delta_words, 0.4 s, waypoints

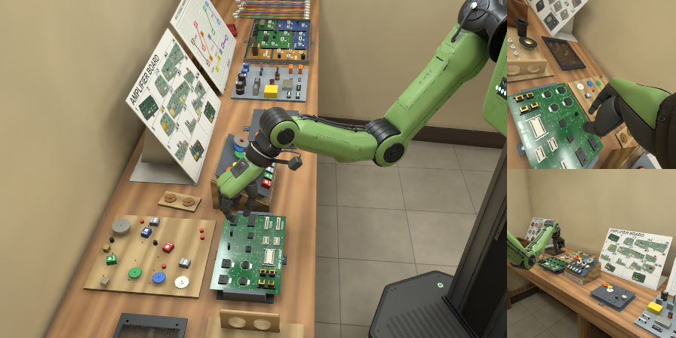R -51 777 772, 0 100 0, -91 0 -41, 9, tips 15 29 125, 16 63 125, 6 44 74, -10 40 66. Base. Camera 894, -1 64 77, 100 2 0

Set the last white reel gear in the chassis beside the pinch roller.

R right 1 away 1 tipaway 0t500501500i500500500m500500499r500500500 B586503538
